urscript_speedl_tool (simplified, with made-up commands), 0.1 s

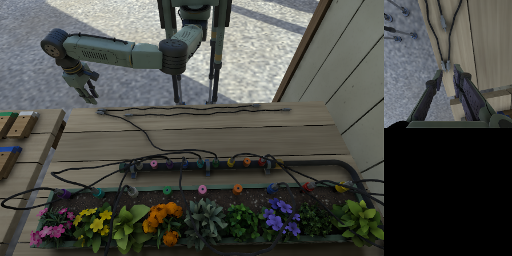R -430 601 562, 0 100 0, -22 0 -97, 24. Base. Camera 716, -2 83 55, 100 2 0

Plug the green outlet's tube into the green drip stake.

speedl(in_tool([0.087, 0.016, 0.131, 0.00, 0.00, 0.00]), a=5)
rq_move(204)
set_base([0.000, 0.000, 0.00])
